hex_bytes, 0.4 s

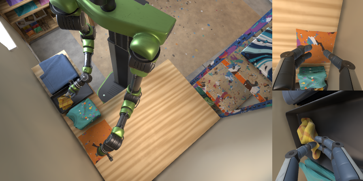R -446 1347 354, -47 81 -35, 64 59 49, 0, tips 0 -11 144, 12 1 145, -12 1 146. L -132 1212 -54, -8 99 -6, -82 -10 -57, 30, tips 0 24 146, 12 -23 147, -12 -23 146. Base. Camera 1399, 7 95 30, 100 -7 0

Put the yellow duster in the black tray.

80D9157E98947FC800FFB800800800800800800800800800800800800800800800C3E800800800800800800800800800800800800
